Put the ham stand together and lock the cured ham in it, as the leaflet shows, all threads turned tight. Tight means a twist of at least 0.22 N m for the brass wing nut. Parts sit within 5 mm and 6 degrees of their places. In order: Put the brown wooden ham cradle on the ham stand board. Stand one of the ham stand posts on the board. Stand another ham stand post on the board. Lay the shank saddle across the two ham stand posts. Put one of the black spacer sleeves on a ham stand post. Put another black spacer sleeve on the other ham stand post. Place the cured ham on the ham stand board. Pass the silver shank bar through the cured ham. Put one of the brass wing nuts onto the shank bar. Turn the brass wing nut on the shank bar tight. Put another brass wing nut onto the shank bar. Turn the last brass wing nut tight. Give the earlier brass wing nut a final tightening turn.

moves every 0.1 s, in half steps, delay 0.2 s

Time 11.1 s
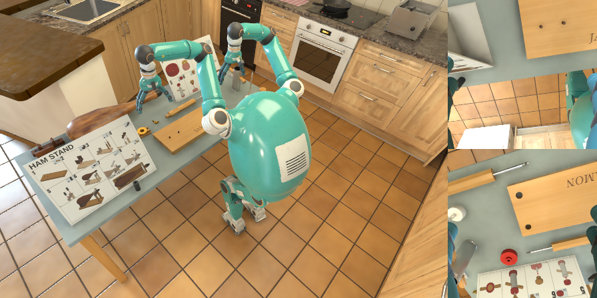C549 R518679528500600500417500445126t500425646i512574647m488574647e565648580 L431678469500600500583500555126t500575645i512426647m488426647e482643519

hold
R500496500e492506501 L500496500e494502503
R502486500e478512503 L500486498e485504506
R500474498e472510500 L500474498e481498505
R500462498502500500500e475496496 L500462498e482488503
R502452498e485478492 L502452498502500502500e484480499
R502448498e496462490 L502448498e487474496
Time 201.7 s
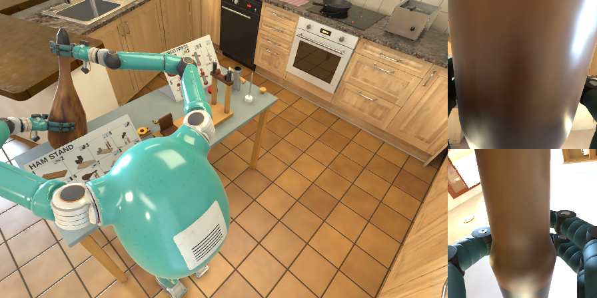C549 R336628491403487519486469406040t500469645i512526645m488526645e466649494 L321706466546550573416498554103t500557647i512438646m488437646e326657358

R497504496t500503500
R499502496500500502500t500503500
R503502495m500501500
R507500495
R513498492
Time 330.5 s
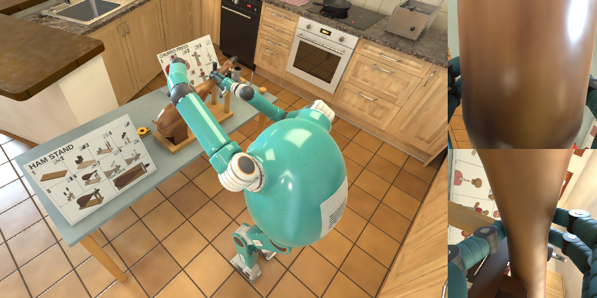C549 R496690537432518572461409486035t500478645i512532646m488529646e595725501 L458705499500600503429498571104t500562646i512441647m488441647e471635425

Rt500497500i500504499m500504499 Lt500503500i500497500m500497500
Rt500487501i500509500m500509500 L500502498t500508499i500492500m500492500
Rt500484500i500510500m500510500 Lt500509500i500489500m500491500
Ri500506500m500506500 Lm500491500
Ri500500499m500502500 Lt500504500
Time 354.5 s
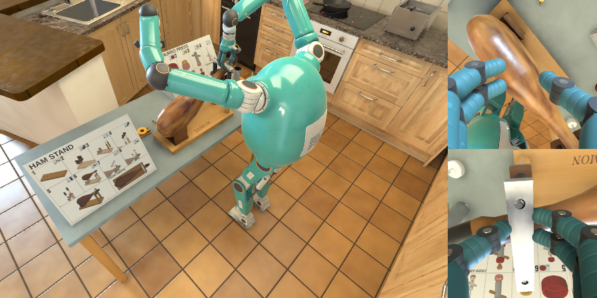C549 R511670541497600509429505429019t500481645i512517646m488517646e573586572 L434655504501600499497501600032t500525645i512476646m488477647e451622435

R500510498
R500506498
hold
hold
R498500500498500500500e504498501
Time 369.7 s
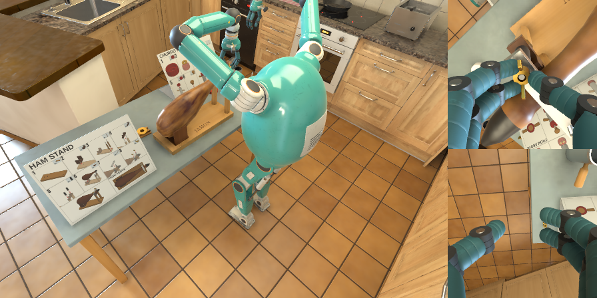C549 R553662649497600501430499429034t500474645i512525647m488525647e613608601 L516668539500600500400500506006t500514645i512490646m488493646e465611483

L500502498502588500500
L500502498500590500500
L500502498500590498500
L500502498500588498500
L500502498500588500500
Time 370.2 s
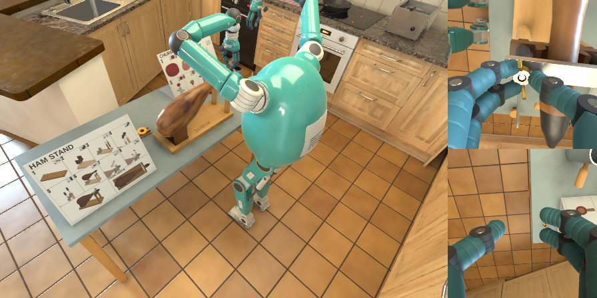C549 R553662648497600501430499429034t500474645i512525647m488525647e613608601 L516668539500600500437500578005t500514645i512490646m488493646e463617485

L500502498500590500500
L500500498500590500500
L498502498502590498500
L498502498502588498500
L497502496500586500500
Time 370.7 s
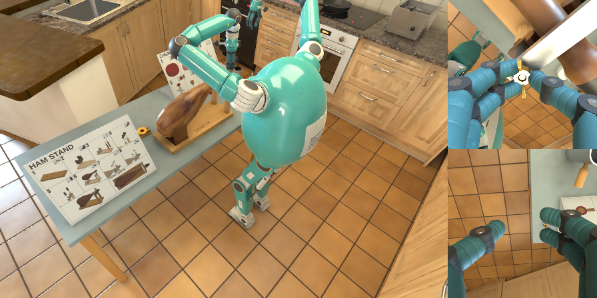C549 R553662648497600501430499429034t500474645i512525647m488525647e613608601 L516668538500600499508501600005t500514645i512490646m488493646e462623487

L500502498500588500500
L498502498500590500500
L498502498502588498500
L498502498500586498500
L498502498500588500500
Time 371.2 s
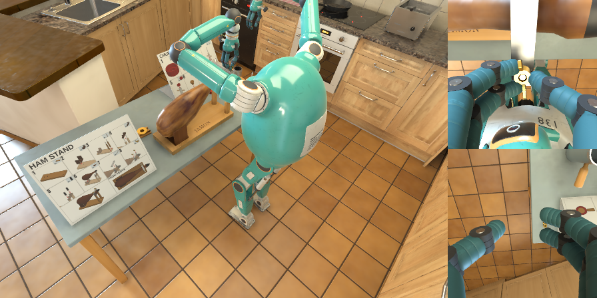C549 R553662648497600501430499429034t500474645i512525647m488525647e613608601 L516668538500600500579501561005t500515645i512490646m488494646e461629489

L498502500500590500500
L498502500500588498500
L498502500500588498500
L496502501500588498500
L498502500502588498500
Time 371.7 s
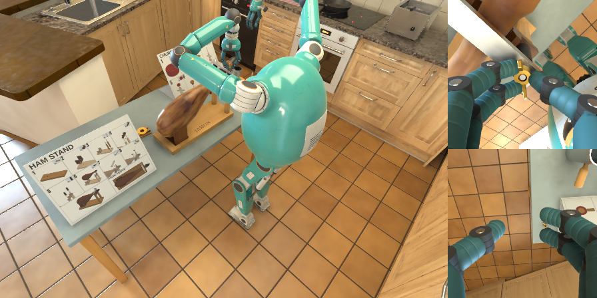C549 R553662648497600501430499429034t500474645i512525647m488525647e613608601 L516668538500600499598500482005t500515645i512490646m488494646e461635491

L498502500502588500500
L498502500500588500500
L498502500500588500500
L498502502500588498500
L498502502500588498500
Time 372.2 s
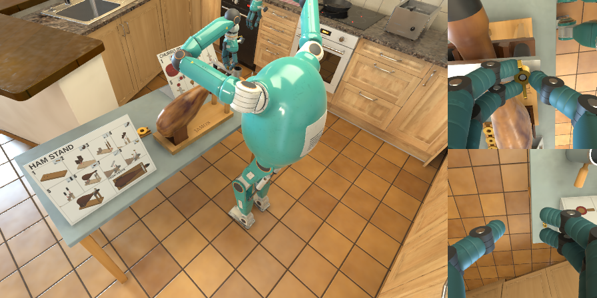C549 R553662648497600501430499429034t500474645i512525647m488525647e613608601 L515668538500600500553500415005t500515645i512490646m488494646e462640493

L500500502500588500500
L500502500500590500500
L500502500500572498500
L498502500500536500500
L498502500500510500500
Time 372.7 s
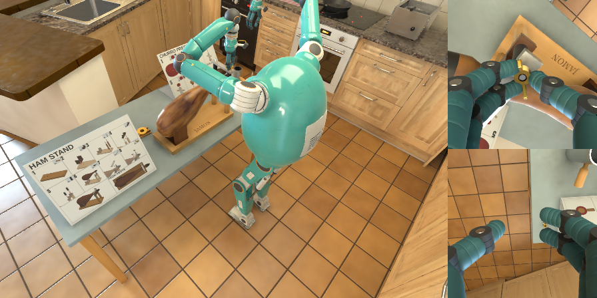C549 R552662648497600501430499429034t500474645i512525647m488525647e613608601 L515668538500600500474500403005t500515645i512490646m488494646e463644495

hold
hold
L500500500t500496499i500505499m500501500
L498498500t500499500i500501500m500501500e497488496
L498488500500494500500t500501500i500499500m500499500e497474492
L496478501500484500500t500503500i500497500m500497500e496460488
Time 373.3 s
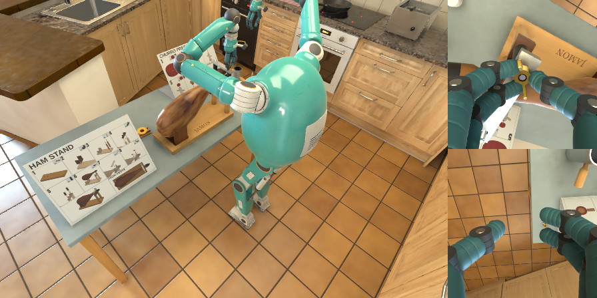C549 R552662648497600501430499429034t500474645i512525647m488525647e613608602 L515668538500600500465500406006t500515645i512490646m488494646e463643495

L496468499500456500500t500504499i500497499m500496499e492428473
L495470497500426500500t500502500i500496500m500496500e491398457
L497478496500406500500t500499500m500492500e500382445
L501492496500398500500t500499500i500497500e507406454
L503498495500396500500i500498500e508444470
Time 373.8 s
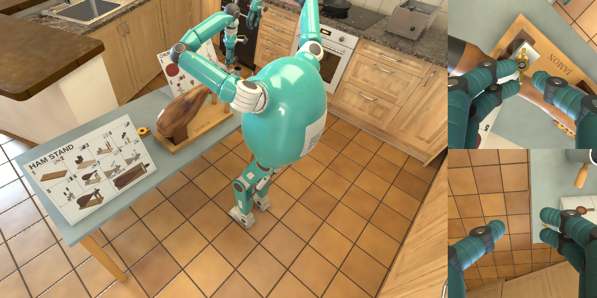C549 R552662648497600501430499429034t500474645i512525647m488525647e613608601 L514662538500600500497500400013t500518645i512486646m488490646e462628489

L503502495500396500500t500501500
L502500498500396500500
L504500497500394500500
L506498497498394502500e512466488
L506500497498396500500
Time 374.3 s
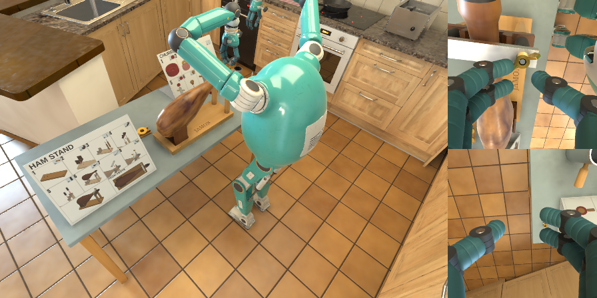C549 R552662649497600501430499429034t500474645i512525647m488525647e613608601 L515661537500600500587500450017t500518645i512483646m488484646e464610481

L506500501500396500500
L504500501500396500500
L504498501498394502500
L505502503498396500500
L505512503500408500500
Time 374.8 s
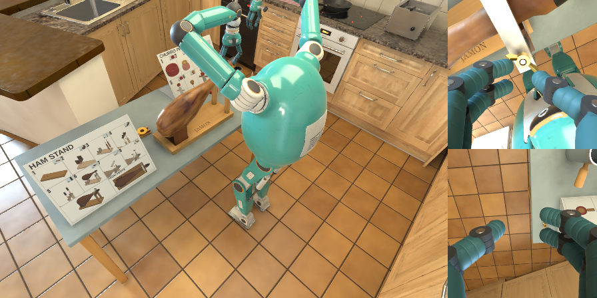C549 R552662648497600501430499429034t500474645i512525647m488525647e613608601 L516661537500600500593500536017t500518645i512483646m488483646e467604479

L503522504500424500500
L500522502500456500500
L500516500500484500500
L500508500
hold
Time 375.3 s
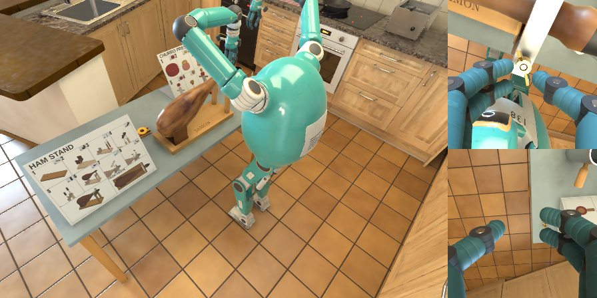C549 R552662648497600501430499429034t500474645i512525647m488525647e613608601 L517665538500600500543500590017t500518645i512483646m488483646e470600479

hold
L500500500500534500500
L500502498500568500500
L497502496500590500500e489522508
L495500497500602500500
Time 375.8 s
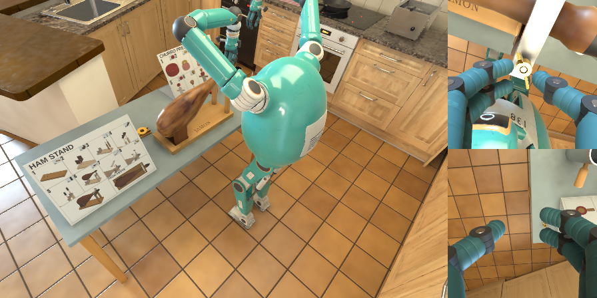C549 R552662648497600501430499429034t500474645i512525647m488525647e613608601 L517666537500600500551500586017t500518645i512483646m488483646e469601479

L495500497500606500500
L496500499500608500500t500499500
L496500499500608498500e487528508
L494500501500608498500
L494500501502608498500i500501500
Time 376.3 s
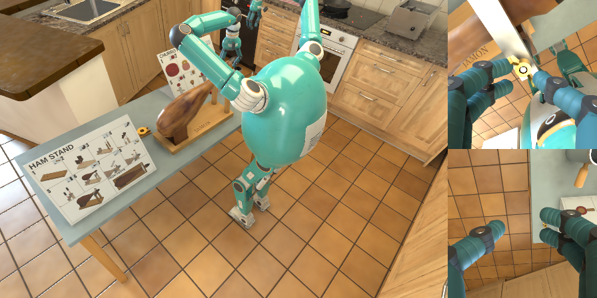C549 R552662648497600501430499429034t500474645i512525647m488525647e613608601 L516666537499600500600501499019t500519645i512483646m488483646e464611482

L494502503502608498500t500498500e491528507
L494502503500608500500
L497500505500608500500
L497502507500608498500
L499502504500606498500e498524510
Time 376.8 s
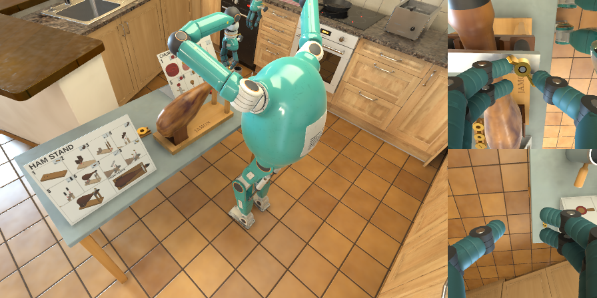C549 R553662648497600501430499429034t500474645i512525647m488525647e613608601 L515666537499600500551500414018t500518646i512482647m488483646e462619485

L501502504502594500500
L501498504502572500500i500502500
L500490500500514500500
L500482498500452500500
L499478496500412500500
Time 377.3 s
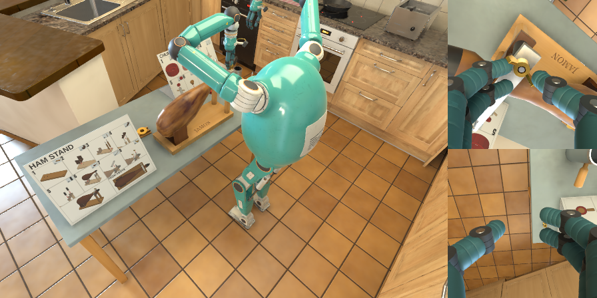C549 R552662648497600501430499429034t500474645i512525647m488525647e613608601 L514666539500600500474500403018t500518646i512482647m488483646e462623487

L501480496498396500500t500501500i500500499e508458485
L501488496498390502500i500499500e508458485
L503496495500390502500e508466485
L503500495500390500500
L506498497500388500500
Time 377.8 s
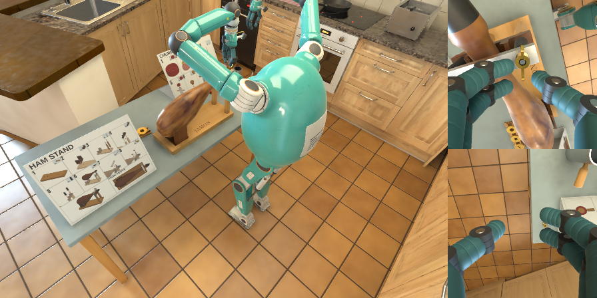C549 R552662648497600501430499429034t500474645i512525647m488525647e613608601 L515662538499600499558500418017t500518646i512484646m488483646e463614483

L506502497498390500500e510466488
L504500499498390502500
L506498499500388502500
L506498501500390502500
L504500501500388500500e520466489
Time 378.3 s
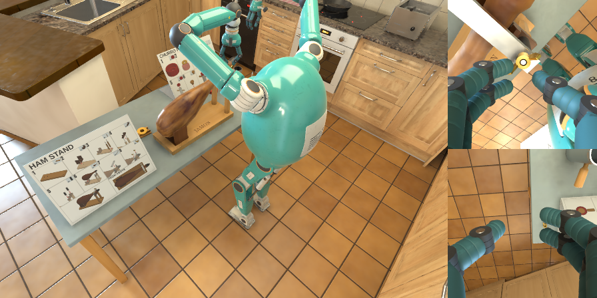C549 R552662648497600501430499429034t500474645i512525647m488525647e613608602 L516662537500600499600500499018t500518646i512483647m488483646e466607481

L505500503500390500500
L505498505500390502500
L503504506498392500500
L501512506498404500500e520474497
L501522504500420500500
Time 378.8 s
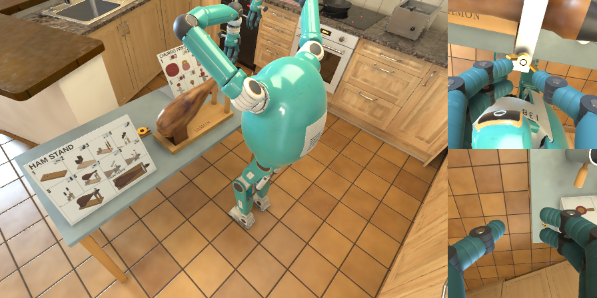C549 R552662648497600501430499429034t500474645i512525647m488525647e613608601 L517662537500600500551500586018t500518646i512483647m488483646e471598478

L502522502500454500500
L502516500500490500500
L500508498500530500500
L497502496500564500500
L497500494502590500500e480524501
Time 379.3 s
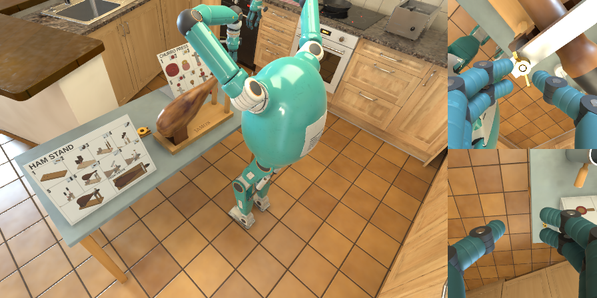C549 R552662648497600501430499429034t500474645i512525647m488525647e613608601 L517666538500600500496500600018t500518646i512483647m488483646e474595478

L497502494502606498500
L495500495500610500500t500499500
L495500497500610500500e481530507
L495502497500610498500
L496502499500610498500
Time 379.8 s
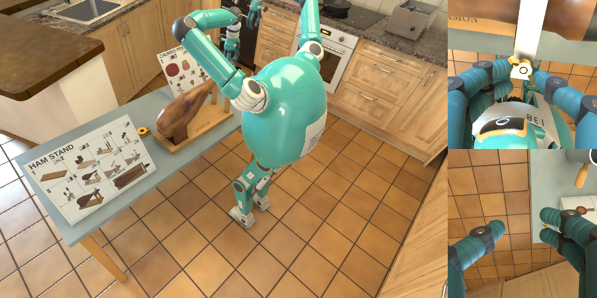C549 R552662648497600501430499429034t500474645i512525647m488525647e613608601 L516666537499600500578501562019t500519646i512482647m488483646e468604480

L494500499502610500500t500498499i500501499e487530506
L494500499502612500500
L494500501500610498500
L494504503500612498500e490530512
L495502505502612500500t500498500i500501500
